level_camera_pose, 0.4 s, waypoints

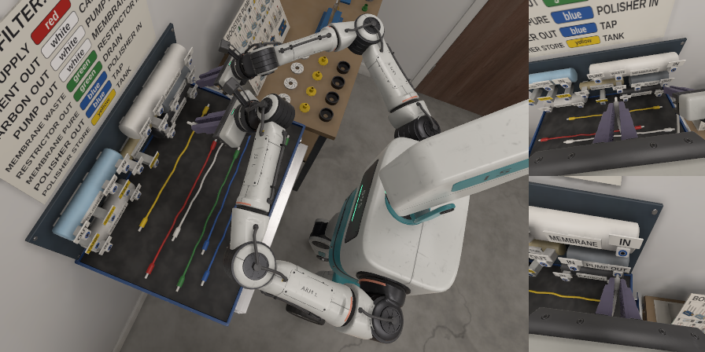R -102 884 662, -66 71 25, 36 0 93, 12. L -89 780 447, -66 70 26, 36 0 93, 12. Base. Camera 1030, 9 92 37, 100 -10 0
R474721415434571525536500593012 L478695362434570526536500593012 B500500500

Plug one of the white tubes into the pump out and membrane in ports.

R473721416434571525536500593000 L478695362434570526536500593000
